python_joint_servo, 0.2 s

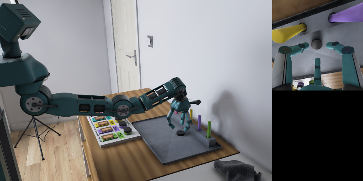R joints 6 70 40 30 -84 134, 716 -15 56, -1 0 -100, -72 -70 0, 58, tips 0 -37 152, 32 19 153, -32 18 152. Torso joints 476. Base. Camera 170 -941 618, 31 89 -32, 94 -34 -6
arm.servo_j([0.110, 1.227, 0.704, 0.521, -1.464, 2.334])
arm.gripper.move(0.058)
arm.move_thumb(0.000, -0.037, 0.152)
arm.move_index(0.032, 0.019, 0.153)
arm.move_middle(-0.032, 0.018, 0.152)
torso.move(0.476)
base.move(0.000, 0.000, 0.000)

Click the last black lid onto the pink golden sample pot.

arm.servo_j([0.111, 1.222, 0.699, 0.521, -1.449, 2.329])
arm.move_middle(-0.033, 0.019, 0.152)
